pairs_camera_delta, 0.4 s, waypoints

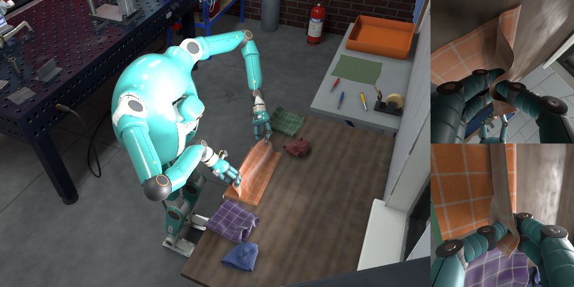R 88 168 1567, 66 65 38, 66 -26 -70, 0, tips 0 -3 142, 12 5 145, -12 6 145. L 232 -8 1747, 13 97 -22, 67 -25 -70, 0, tips 0 1 141, 12 -4 145, -12 -7 146. Base. Camera 2078, -4 -71 -70

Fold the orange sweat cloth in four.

R: position x=-16 y=+11 z=+22 rotation rx=-2.1 ry=+3.3 rz=-3.3 thumb thumb_x=+0 thumb_y=+15 thumb_z=-9 index index_x=+0 index_y=-15 index_z=-8 middle middle_x=+0 middle_y=-15 middle_z=-7 | L: position x=-10 y=+9 z=+18 rotation rx=-2.3 ry=+3.3 rz=-3.8 thumb thumb_x=+0 thumb_y=-14 thumb_z=-9 index index_x=+0 index_y=+12 index_z=-6 middle middle_x=+0 middle_y=+16 middle_z=-8
